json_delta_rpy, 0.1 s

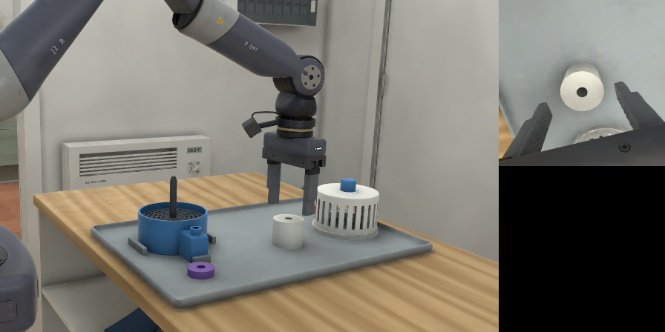R 613 -34 83, -1 -1 -100, -15 99 0, 76. Base. Camera -19 -859 369, 54 82 -21, 84 -54 4

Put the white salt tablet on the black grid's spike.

{"arm": {"position": {"x": 0.0, "y": -0.2, "z": -7.3}}}
